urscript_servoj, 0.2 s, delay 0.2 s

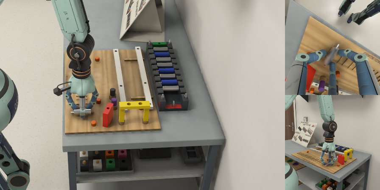R joints 12 28 134 3 15 -107, 337 -76 890, 0 0 -100, -2 100 0, 37, tips 0 -27 146, 23 13 147, -23 13 146. Torso joints 320. Base. Camera 340 -1303 1951, 13 77 -63, 99 -11 6
servoj([0.2181, 0.4852, 2.3363, 0.0590, 0.2533, -1.8663])
rq_move(189)
set_thumb([0.000, -0.027, 0.146])
set_index([0.023, 0.013, 0.147])
set_middle([-0.023, 0.013, 0.146])
set_torso([0.320])
set_base([0.000, 0.000, 0.0000])

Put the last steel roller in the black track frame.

servoj([0.2177, 0.4996, 2.3357, 0.0625, 0.2376, -1.8688])
rq_move(206)
set_thumb([0.000, -0.022, 0.146])
set_index([0.018, 0.011, 0.146])
set_middle([-0.019, 0.011, 0.146])
